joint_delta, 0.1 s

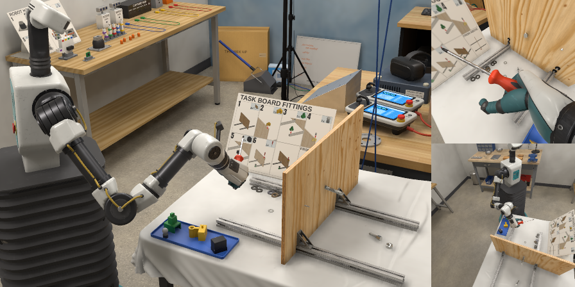R joints 26 33 108 43 -88 55, 547 -306 889, 6 59 -81, 87 -43 -25, 0, tips 53 16 119, 18 28 73, 5 34 67, -10 36 63, -24 37 53. Torso joints 275. Base. Camera -103 -1890 1853, 32 84 -44, 93 -37 -3

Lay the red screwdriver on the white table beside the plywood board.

R501378502338468373501t500500500i500500500m500502497r500503496l501501500 B500500500
